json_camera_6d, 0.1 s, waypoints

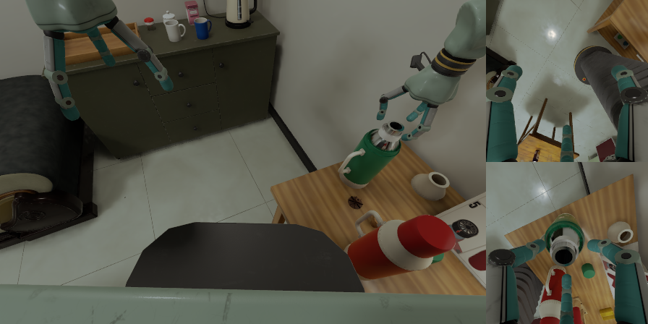R 410 -103 542, 0 57 82, 84 44 -30, 75, tips 0 -46 146, 38 22 147, -40 22 147. L -208 -131 342, 0 57 82, 100 1 -1, 142, tips 0 82 147, 71 -41 147, -71 -41 147. Base. Camera 656, 0 -57 -82
{"right": {"position": [0.410, -0.103, 0.542], "rotation": [0.537, -0.693, 0.481, 0.844, 0.443, -0.304], "gripper": 0.075, "thumb": [0.000, -0.046, 0.146], "index": [0.038, 0.022, 0.147], "middle": [-0.040, 0.022, 0.147]}, "left": {"position": [-0.208, -0.131, 0.342], "rotation": [0.018, -0.818, 0.575, 1.000, 0.014, -0.011], "gripper": 0.142, "thumb": [0.000, 0.082, 0.147], "index": [0.071, -0.041, 0.147], "middle": [-0.071, -0.041, 0.147]}, "base": [0.000, 0.000, 0.000]}

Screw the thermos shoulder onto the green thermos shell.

{"right": {"position": [0.450, -0.109, 0.534], "rotation": [0.536, -0.694, 0.481, 0.844, 0.436, -0.312], "gripper": 0.122, "thumb": [0.000, -0.072, 0.146], "index": [0.062, 0.035, 0.147], "middle": [-0.063, 0.036, 0.147]}, "left": {"position": [-0.208, -0.131, 0.342], "rotation": [0.018, -0.819, 0.574, 1.000, 0.014, -0.012], "gripper": 0.142, "thumb": [0.000, 0.082, 0.147], "index": [0.071, -0.041, 0.147], "middle": [-0.071, -0.041, 0.147]}, "base": [0.000, 0.000, 0.000]}
